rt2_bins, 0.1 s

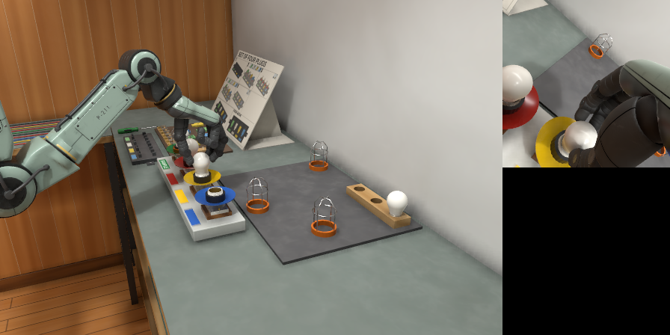R 456 219 129, 0 1 -100, 95 32 0, 34, tips 17 30 149, 32 82 150, 8 84 150, -14 52 68. Base. Camera 419 -762 512, 15 91 -39, 98 -17 -3

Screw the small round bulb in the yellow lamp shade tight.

0 128 128 128 126 127 112 211 128 128 128 128 128 128 128 128 128 128 128 128 128 128 128
